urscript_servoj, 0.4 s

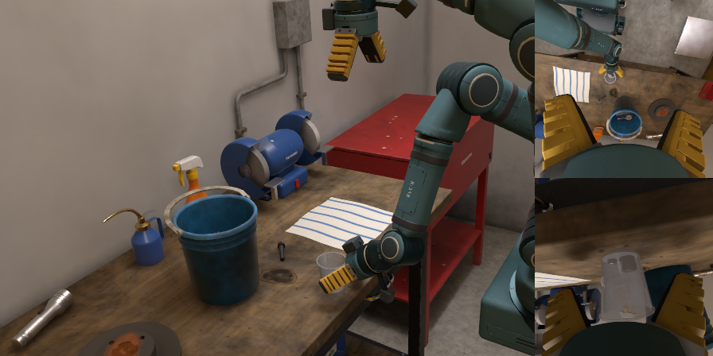R joints -54 67 -5 107 -110 50 150, 493 196 46, 81 -1 -59, 1 100 0, 87. L joints 4 -3 18 81 -19 106 9, 386 258 536, 0 0 -100, 0 100 0, 87. Torso joints 161. Camera -59 1040 758, 60 -69 -41, -78 -61 -11
servoj([-0.9359, 1.1615, -0.0839, 1.8714, -1.9283, 0.8743, 2.6240]) # right
rq_move(1) # right
servoj([0.0720, -0.0572, 0.3138, 1.4120, -0.3362, 1.8544, 0.1570]) # left
rq_move(1) # left
set_torso([0.161])

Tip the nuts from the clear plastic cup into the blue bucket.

servoj([-0.9241, 1.1779, -0.0884, 1.8496, -1.9415, 0.8666, 2.6232]) # right
rq_move(118) # right
servoj([0.0723, -0.0564, 0.3135, 1.4113, -0.3360, 1.8545, 0.1566]) # left
